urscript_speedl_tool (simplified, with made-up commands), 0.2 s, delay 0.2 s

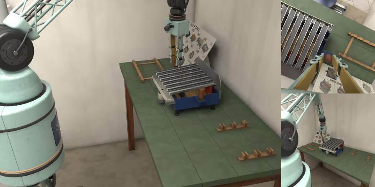R 187 633 1520, 0 100 0, -48 0 88, 38. Base. Camera 795, -1 49 87, 100 3 0

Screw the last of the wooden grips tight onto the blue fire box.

speedl(in_tool([0.000, 0.000, 0.000, 0.00, 0.00, -0.02]), a=5)
rq_move(226)
set_base([0.000, 0.000, 0.00])
